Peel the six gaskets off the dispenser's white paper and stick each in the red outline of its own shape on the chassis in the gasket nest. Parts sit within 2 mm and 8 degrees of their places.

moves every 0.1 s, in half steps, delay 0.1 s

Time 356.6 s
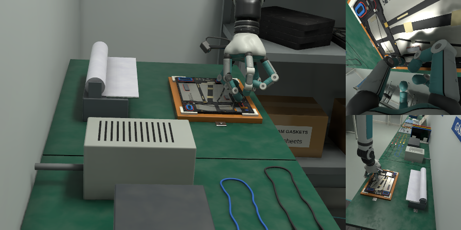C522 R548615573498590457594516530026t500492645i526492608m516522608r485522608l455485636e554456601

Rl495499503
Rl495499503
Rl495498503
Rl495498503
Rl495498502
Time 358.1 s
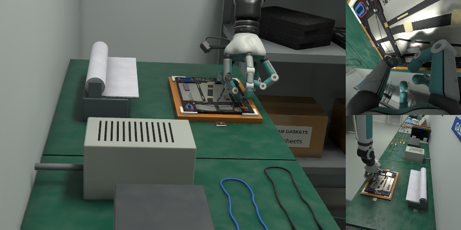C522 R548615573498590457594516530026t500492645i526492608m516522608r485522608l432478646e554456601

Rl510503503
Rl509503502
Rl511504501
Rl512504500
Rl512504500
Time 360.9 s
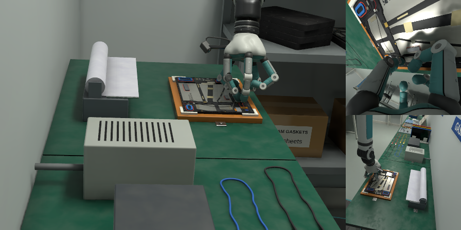C522 R548615573498590457594516530026t500492645i526492608m516522608r485522608l479493647e554456601

hold
hold
R502498501504502501500
R502498501506506500500
R503498499508508501500
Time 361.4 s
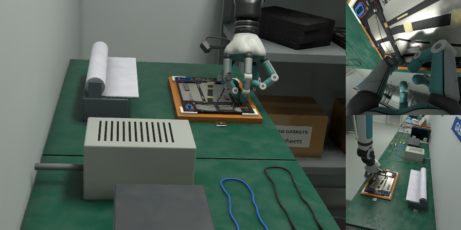C522 R548615573498591458594516530026t500492645i526492608m516522608r485522608l479493647e554456601

R501498498510510501500
R501498498510510501500
R503498499510510501500
R504498499513510500500
R503496499513510498500
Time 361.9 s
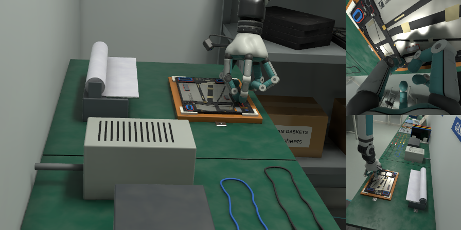C522 R547615573494594467596514523026t500492645i526492608m516522608r485522608l479493647e556454595

R503496499513508498500
R501498498511508499500
R503498499511508499500
R502498501509506499500
hold
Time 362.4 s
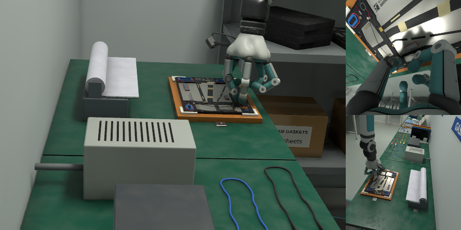C522 R548614572493597478598511516026t500492645i526492608m516522608r485522608l479493647e559452589

hold
hold
hold
hold
hold
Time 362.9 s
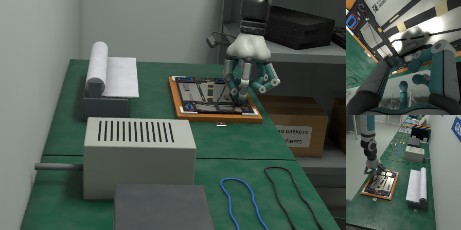C522 R548614572493598480598510515026t500492645i526492608m516522608r485522608l479493647e560452588

hold
R502498501502498501500
R502498501502494501500
R502498501501492503500
R501500503499490502500
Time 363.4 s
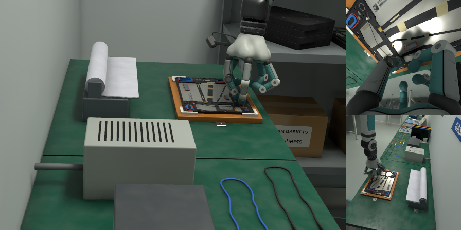C522 R548614572494598481598510517026t500492645i526492608m516522608r485522608l479493647e560451588

R501498503500490500500
R501498503502490501500
R502498501502490501500
R502500501502492501500
hold
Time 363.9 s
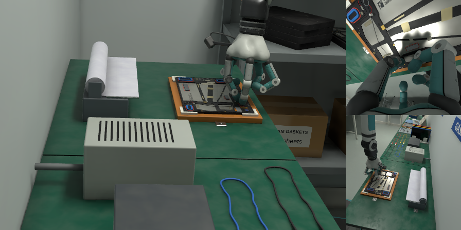C522 R548615572495598481596510526026t500492645i526492608m516522608r485522608l479493647e560452588

R501498503
Rt500503496
Rt500502498
Rt500500499
Rt500499502
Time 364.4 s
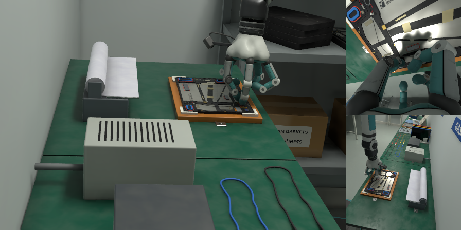C522 R547615573495598482595510528024t500494643i526492608m516522608r485522608l479493647e560452588

Rt500498502
hold
Rt500499501
hold
hold
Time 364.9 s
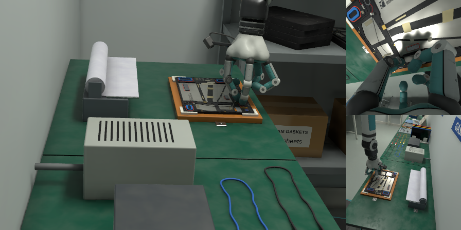C522 R547615573495598482595510528026t500492645i526492608m516522608r485522608l479493647e560452588

hold
hold
R502498501500504500500
R502498501500506500500
R504498501501508498500
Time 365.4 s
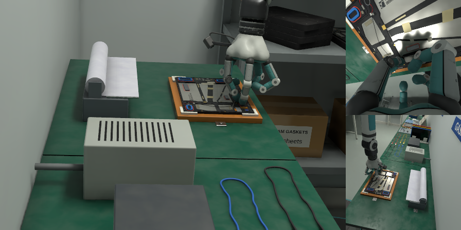C522 R547615572495598482596510527026t500492646i526492608m516522608r485522608l479493647e560452588

R504498501501510498500
R502498501501512498500
R503498499501512498500
R503498499501510498500
R502498501500508500500
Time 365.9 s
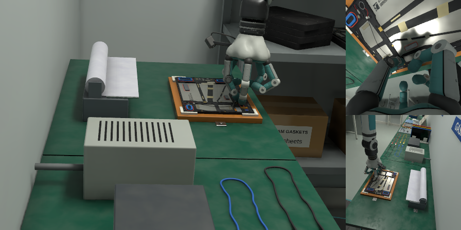C522 R548615572495598483598508518026t500492646i526492608m516522608r485522608l479493647e560451587

hold
R503498503500502500500
hold
hold
hold
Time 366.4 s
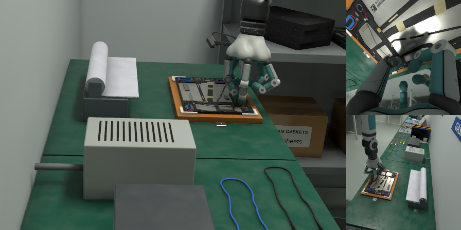C522 R548614572494598484599508514026t500492646i526492608m516522608r485522608l479493647e560451587

hold
hold
hold
R502498501506500500500
R503498499511500499500
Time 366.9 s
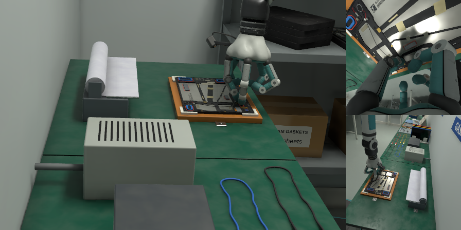C522 R548614572494598484599508514026t500492646i526492608m516522608r485522608l479493647e560451587

R501498496513500500500
R503498499513500498500
R502498501513500498500
R500498500511500499500
R500498500511500499500l500500499
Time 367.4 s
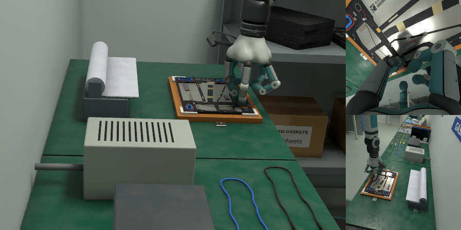C522 R548614572495600495599505514026t500492646i526492608m516522608r485522608l479493647e563451582

R503500499511500499500
R503500499511500499500l499499499
R503500499511500499500
R503500499509500499500l498499501
R502500501509500499500l497499503
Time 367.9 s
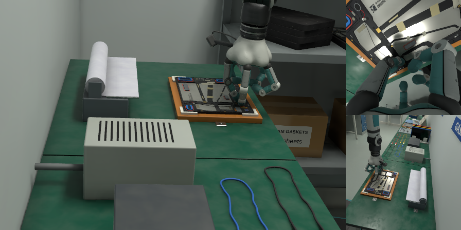C522 R547614571496600505599503515026t500492646i526492608m516522608r485522608l479493645e565451578

R502500501506500500500l497499503
R502500501506500500500t500501498l498500503
Rt500501499l498500503
Rl497500503
Rl495499503
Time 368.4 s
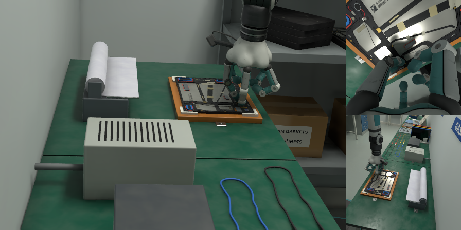C522 R547614571497599510599502515025t500492645i526492608m516522608r485522608l480494646e566452575

Rt500500501l493498503
R503504503l492498502
Rl491497502
Rl490497502
Rl489497502
Rt500502496l489497503
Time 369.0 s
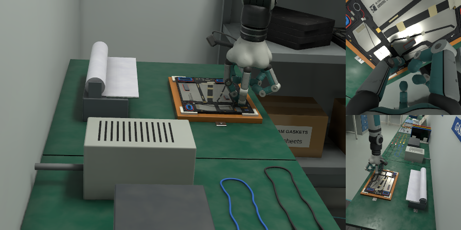C522 R548614571497599510599502515026t500492646i526492608m516522608r485522608l479493646e566452575

Rt500502497l490497504
Rt500503496l494499504
R502502501504500501500t500502499l498500503
R503502499506500500500t500500501l501501502
R503504499509500499500t500498503l502501502
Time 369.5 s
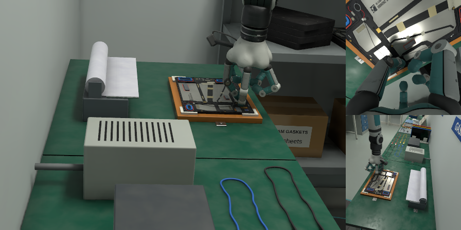C522 R547614571496599512599502515024t500494642i526492608m516522608r485522608l478493646e566452575

R504504501511502499500l501501502
R504502501511500499500t500498502l498500503
R504504501511500499500l494498503
R503504503513500500500l490497504
R503504503513500500500l487495504
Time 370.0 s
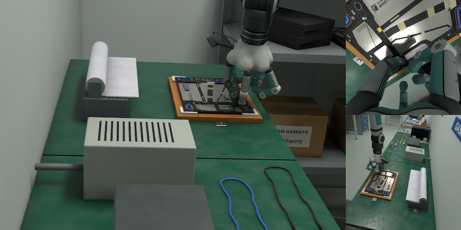C522 R547614570497598520599500514026t500491646i526492608m516522608r485522608l483495646e568453572

R504504501513500500500t500501499l487495503
R502506501515500501500
R503506499515500499500l486495504
R503504499515500499500l484495506
R503504499516500501500l485495506
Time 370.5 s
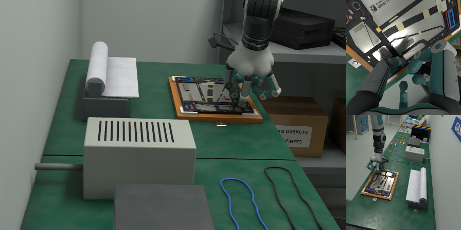C522 R548614570497595532599498514025t500492645i526492608m516522608r485522608l481493644e570456567

R501504498516500501500l486497505
R503504499511500499500l487497505
R502506501l487498505
Rl488499505
Rl489500505
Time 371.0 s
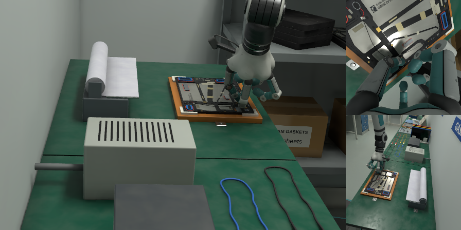C522 R548613570497592540599497514025t500492645i526492608m516522608r485522608l482493644e571458564

Rl490501505
hold
Rl490501505
Rl488501505
Rl487500505
Rl486500505
Rl485499506
R503502503l484498506
R503500503l483498506
R503500503l482498506
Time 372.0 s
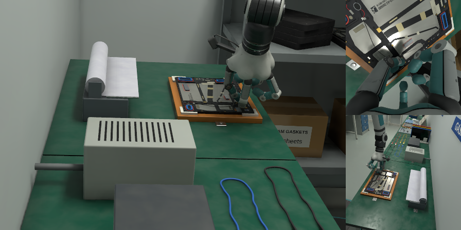C522 R548613570497592540599497514025t500492645i526492608m516522608r485522608l482494645e571458564

R503498503l483497506
R503496503
R503496503l486497505
R503494503l489497504
R503494503497500501500l492497504
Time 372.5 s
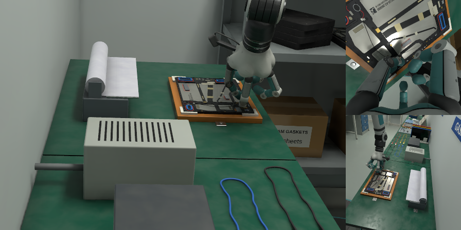C522 R548612570497591540599497514025t500492645i526492608m516522608r485522608l476493647e572457564

R503494505496500501500l497497503
R501494504494500500500l502498501
R500494506l508500499
R501494509496500499500l511501497
R502494507496500501500
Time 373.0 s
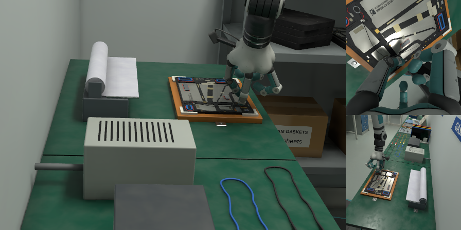C522 R548611571497593537599497514025t500492645i526492608m516522608r485522608l477491649e572455566

R502494507496500501500
R502496507
R502496507498500499500
hold
R501498503
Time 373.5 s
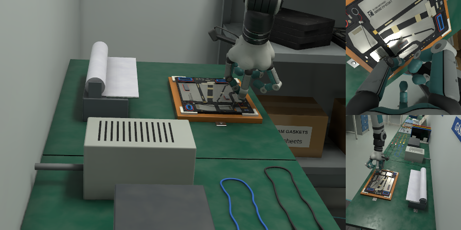C522 R548610572498594535599497514025t500492645i526492608m516522608r485522608l483492647e571453568

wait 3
R501500503
R503502503
R503502505
R503504505
R503504505
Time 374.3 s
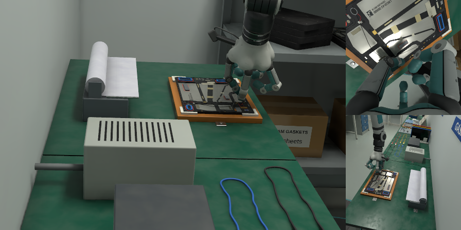C522 R548610573498594535599497514025t500492645i526492608m516522608r485522608l484492647e571453568

R503506503
R503506503
R503506503
R501504503
R501504503
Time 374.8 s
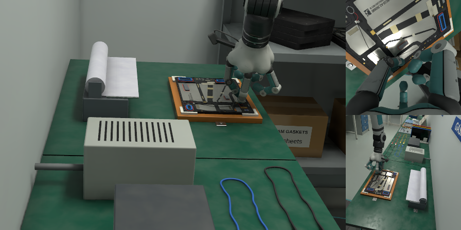C522 R548612573498594535599497514025t500492645i526492608m516522608r485522608l484492647e570455568

R502504501
R502504501
Rl499500500
hold
hold
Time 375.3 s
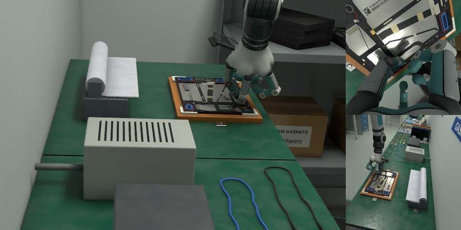C522 R548613573497594535599497514025t500492645i526492608m516522608r485522608l485492646e570456567

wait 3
R502502501
R502504501
R502504501
R503504503
hold
hold
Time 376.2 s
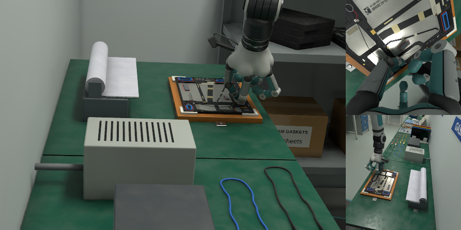C522 R548614573497594534599498514025t500492645i526492608m516522608r485522608l487493644e570456567

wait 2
R503496503
R503492503
R501486503
R501478503498500499500
R501464503498498499500
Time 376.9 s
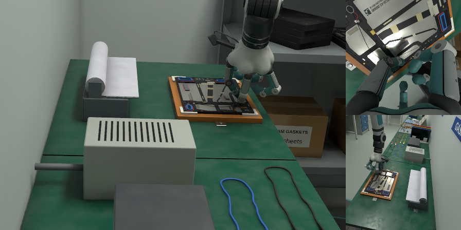C522 R548612573498594534599497514025t500492645i526492608m516522608r485522608l484492646e570455568

R501452504496496499500
R498442506495490496500
R495436509493486496500
R488432517492480493500
R482430528491474490500
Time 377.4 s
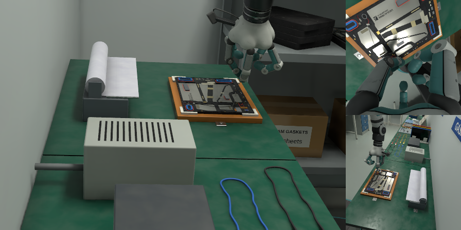C522 R547598574497595530597495523025t500492645i526492608m516522608r485522608l484492646e574443573

R478432535489470490500
R475434536488470492500
R476438534490470492500
R480442533490470492500
R483448532489472494500
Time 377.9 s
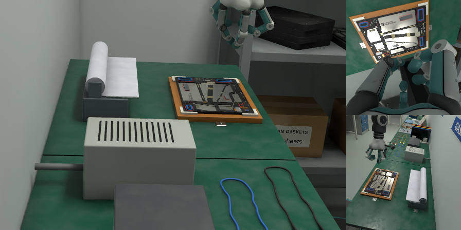C522 R540581582499598519587492549025t500492645i526492608m516522608r485522608l484492646e578427588

R485458527491478497500
R492476516496486499500
hold
R502498501
hold
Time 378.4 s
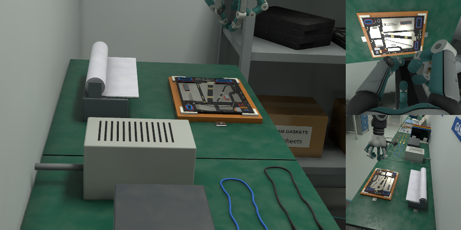C522 R538574586499599514579492561025t500492645i526492608m516522608r485522608l484492646e582421596

Rt500499501i500500501m500500501r499500501
Rt500488505i503499511m502503511r498503511l490497504
Rt500461510i519494531m512516531r488516531l467490508
Rt500440507i544486538m527537538r473537538l445484504
Rt500434498i554483527m533545527r467545527l441483497
Rt500452492i539487510m524533510r475533510l458488493
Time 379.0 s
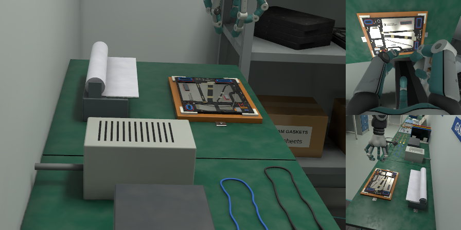C522 R538574586499599514579492561072t500458655i542486637m526536638r474536638l457484654e582421596

Ri523492499m514519499r486519499
Rt500491496
Rt500497499
Rt500499499l498500499
hold
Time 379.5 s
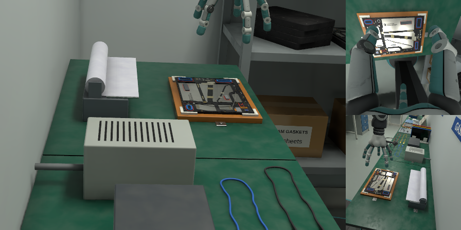C522 R538574586499599514579492561158t500410647i586472647m553573647r448572647l416472647e582421596

hold
hold
hold
hold
hold
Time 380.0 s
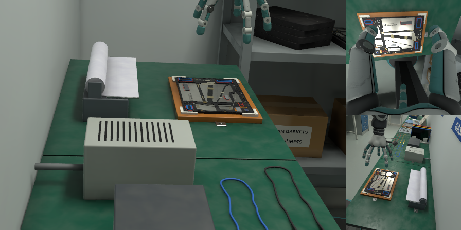C522 R538574586499599514579492561158t500410646i586472647m553573647r447572647l414472646e582421596

hold
hold
hold
hold
hold
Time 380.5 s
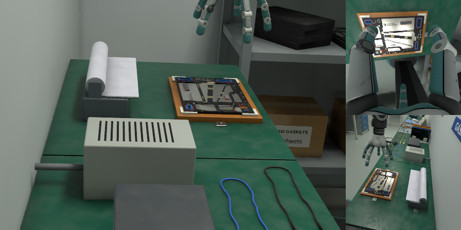C522 R538574586499599514579492561158t500410646i586472647m553573647r447572647l414472646e582421596

done
